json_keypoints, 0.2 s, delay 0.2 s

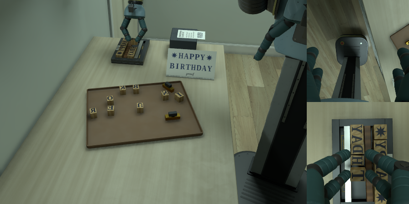R 33 -687 70, 40 14 -91, 34 -94 1, 20, tips 19 -18 131, 19 18 131, -19 19 131, -19 -19 131. L 404 -80 326, 0 0 -100, 0 -100 0, 112, tips 19 66 131, 19 -66 131, -19 -66 131, -19 66 131. Base. Camera 1010 -82 629, -70 -37 -61, -47 88 1
{"right": {"points": [-14.9, -702.9, 178.4, 26.0, -667.7, 69.4, 39.6, -705.6, 69.7], "thumb": [18.7, -18.2, 131.0], "index": [18.6, 18.2, 131.2], "middle": [-18.6, 19.1, 131.3], "ring": [-18.6, -19.0, 131.4]}, "left": {"points": [404.0, -80.0, 446.4, 403.8, -145.6, 326.3, 403.8, -13.9, 326.5], "thumb": [18.6, 66.1, 131.0], "index": [18.6, -66.1, 131.0], "middle": [-18.6, -66.1, 131.0], "ring": [-18.6, 66.1, 131.0]}, "base": [0.0, 0.0, 0.000]}

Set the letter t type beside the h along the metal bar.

{"right": {"points": [-12.1, -701.3, 157.6, 28.6, -665.9, 48.5, 42.4, -704.2, 48.8], "thumb": [18.7, -18.4, 131.0], "index": [18.6, 18.4, 130.5], "middle": [-18.6, 10.1, 129.3], "ring": [-18.6, -9.9, 128.4]}, "left": {"points": [403.7, -80.0, 446.4, 403.7, -145.7, 326.4, 403.6, -14.0, 326.5]}, "base": [0.1, 0.1, 0.000]}
